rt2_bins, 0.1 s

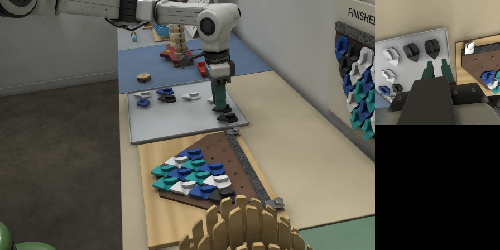R 844 -18 871, 0 0 -100, -1 -100 0, 23. Base. Camera 627 -957 1334, 11 87 -48, 98 -18 -10

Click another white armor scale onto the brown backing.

0 134 149 127 128 128 129 193 128 128 128
